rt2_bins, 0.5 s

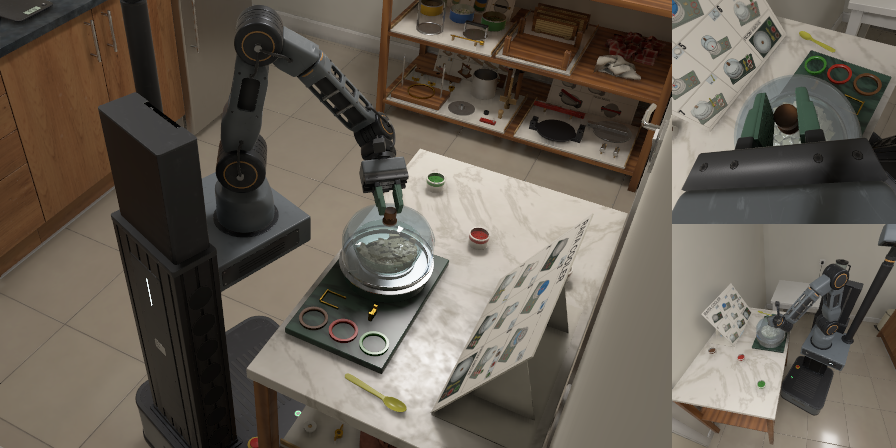R 197 -341 213, -48 -78 -39, -85 53 -2, 27. Base. Camera -742 -1157 1222, 52 55 -65, 74 -68 2

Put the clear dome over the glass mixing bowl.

0 128 128 119 128 128 128 254 128 128 128
